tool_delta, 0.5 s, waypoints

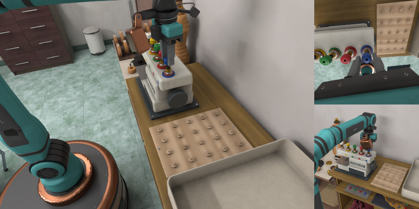R 11 301 549, 0 100 0, 43 0 -90, 34. Camera 530, -5 67 74, 100 8 0

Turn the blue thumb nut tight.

R500500499500500495501
